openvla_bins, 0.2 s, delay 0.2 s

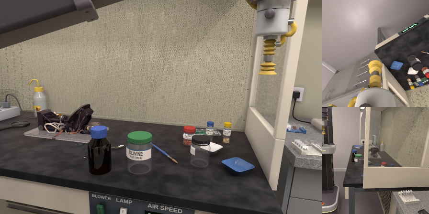R 154 -48 305, 3 97 23, -84 -11 54, 40. Camera 337, 3 -97 -22

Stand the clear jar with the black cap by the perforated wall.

126 134 159 131 109 104 255
